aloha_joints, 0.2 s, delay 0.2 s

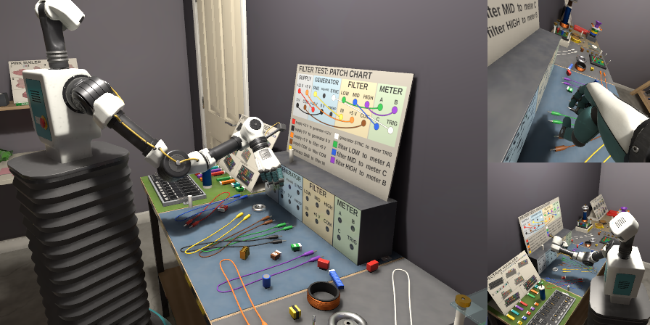R joints 28 31 74 -15 -105 110, 441 -585 151, 20 -17 -96, -57 -82 3, 10, tips 17 29 107, 18 65 108, 7 43 74, -10 40 66, -21 39 60. Torso joints 446. Base. Camera -494 -1337 637, 68 67 -32, 69 -72 -3
[0.481, 0.541, 1.291, -0.256, -1.827, 1.924, 0.11, 0.017, 0.029, 0.107, 0.018, 0.065, 0.108, 0.007, 0.043, 0.074, -0.010, 0.040, 0.066, -0.021, 0.039, 0.060, 0.446, 0.000, 0.000, 0.000]

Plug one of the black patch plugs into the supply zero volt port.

[0.240, 0.612, 1.369, -0.105, -1.845, 2.236, 0.11, 0.017, 0.029, 0.106, 0.018, 0.065, 0.108, 0.007, 0.043, 0.074, -0.010, 0.040, 0.066, -0.021, 0.039, 0.060, 0.446, 0.000, 0.000, 0.000]
